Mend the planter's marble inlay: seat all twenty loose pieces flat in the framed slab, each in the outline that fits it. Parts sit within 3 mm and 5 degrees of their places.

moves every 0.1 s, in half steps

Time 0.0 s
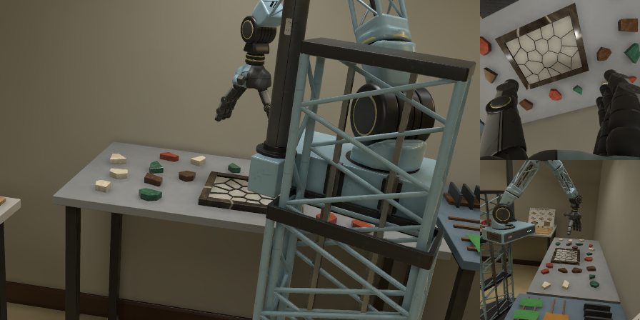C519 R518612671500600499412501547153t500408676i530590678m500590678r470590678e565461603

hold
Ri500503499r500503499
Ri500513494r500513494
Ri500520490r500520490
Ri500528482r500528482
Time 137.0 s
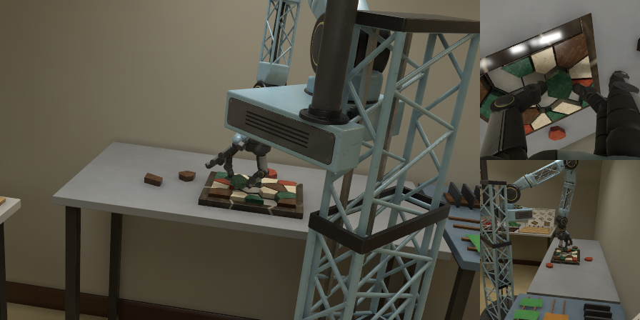C519 R517653652481597512415477547047t500464676i530602674m500534678r470595676e538470653

hold
R500504497
R499510499497502500500
R499516499
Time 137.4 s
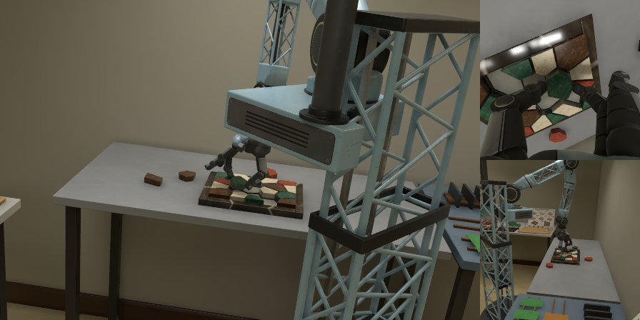C519 R516655652481597511415478548047t500464676i530602674m500534678r470595676e539472654

R500518500
R501518499
R500516500t500506499i500504497m500491498
R500510500t500502500i500502499m500497500
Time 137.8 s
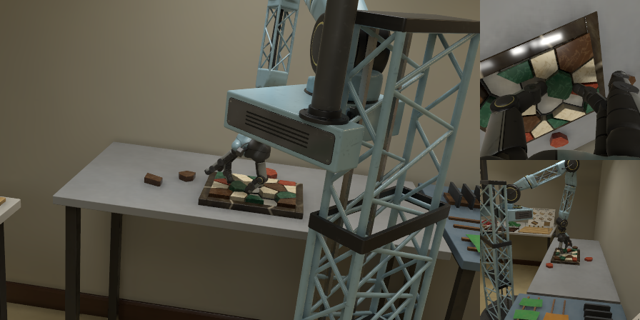C519 R516658652481597511415478548047t500464676i530602674m500534678r470595676e538475656

R499504501t500499500i500501500m500501500
R500502500
Rt500499500m500501500
Rt500497500i500507496m500503500r500509496
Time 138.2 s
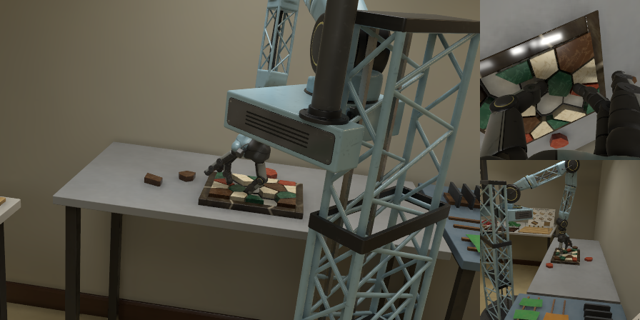C519 R516659652481597511415478548049t500463676i530603674m500535678r470595676e538476656

Ri500513491r500517491
Ri500516489r500520488
Ri500514489r500519487
Ri500510492r500513490
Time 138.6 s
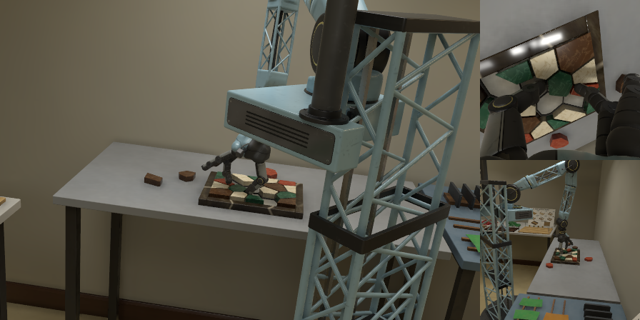C519 R516659652481597511415478548054t500460676i530617663m500538678r470615665e538476656

R500496500i500507494r500509493
R500492500r500505496
R500484500i500502498
R497480500t500498500m500502500r500501499
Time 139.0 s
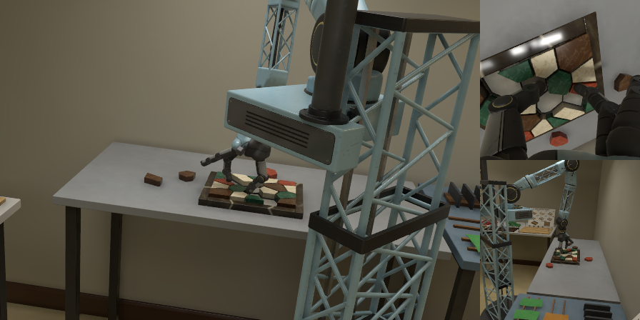C519 R516657652481597511415478548054t500460676i530624658m500538678r470624658e538475655

R489480503501498499500t500495500m500505500
R475482506500496497500r500502498
R442486512499490496500t500496500
R408490521499484493500
